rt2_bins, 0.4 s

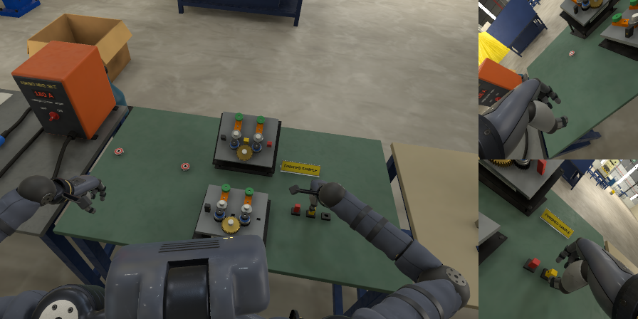R 578 -256 83, 1 0 -100, 100 -4 1, 19, tips 15 23 125, 15 71 125, 7 43 74, -10 40 66, -21 39 60. L 411 409 173, 1 0 -100, -98 17 -1, 17, tips 15 -25 125, 15 -69 126, 7 -43 74, -10 -40 66, -21 -39 59. Base. Camera -34 -47 938, 67 6 -74, 13 -99 4

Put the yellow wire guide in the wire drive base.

0 130 119 126 128 129 128 204 128 128 128 128 128 128 128 128 128 128 128 128 128 128 128 128 128 128 128 128 128 210 128 128 128 128 128 128 128 128 128 128 128 128 128 128 128 128 128 128
